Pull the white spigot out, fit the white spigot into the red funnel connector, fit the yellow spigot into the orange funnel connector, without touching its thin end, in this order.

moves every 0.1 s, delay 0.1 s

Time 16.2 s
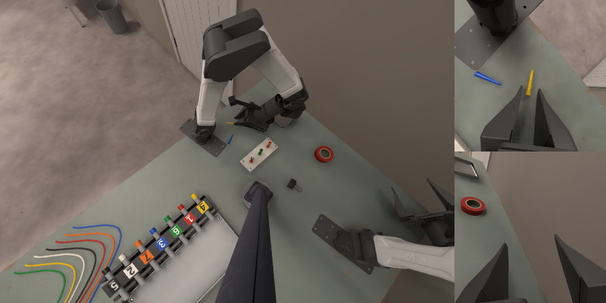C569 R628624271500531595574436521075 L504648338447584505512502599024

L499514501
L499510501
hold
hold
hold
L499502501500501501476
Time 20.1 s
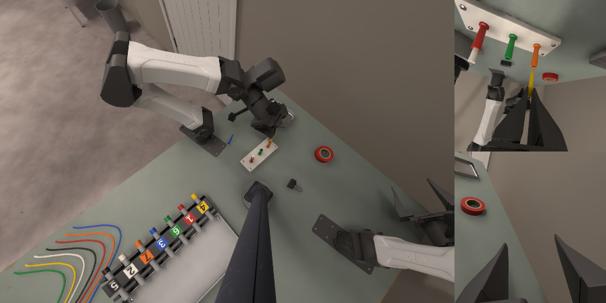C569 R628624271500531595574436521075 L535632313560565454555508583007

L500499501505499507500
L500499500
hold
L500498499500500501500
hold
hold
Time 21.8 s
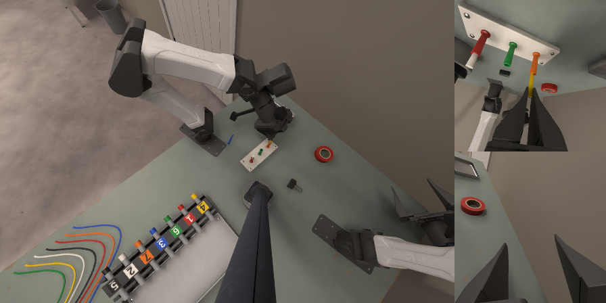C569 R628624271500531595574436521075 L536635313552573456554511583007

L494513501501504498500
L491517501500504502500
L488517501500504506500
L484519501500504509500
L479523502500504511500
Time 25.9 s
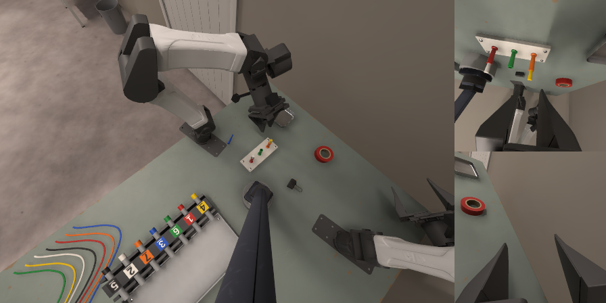C569 R628624271500531595574436521075 L530629320541568439578509562031

hold
L500494502
hold
hold
hold
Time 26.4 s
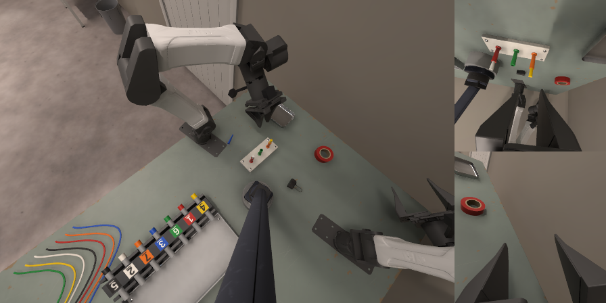C569 R628624271500531595574436521075 L528627322541568439578509562031

hold
hold
hold
hold
hold
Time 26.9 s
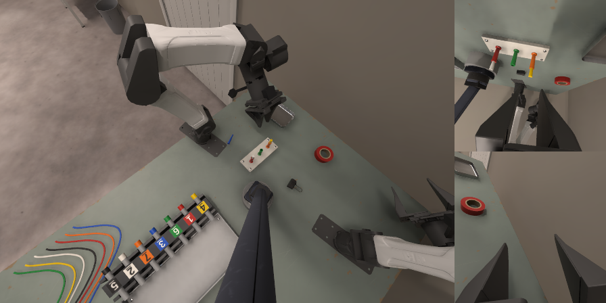C569 R628624271500531595574436521075 L528627322541568439578509562031

hold
hold
hold
hold
hold
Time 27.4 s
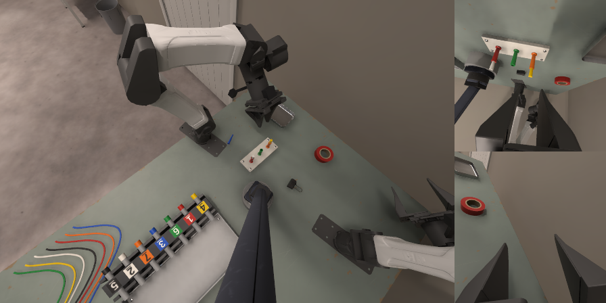C569 R628624271500531595574436521075 L528627322541568439578509562031

done
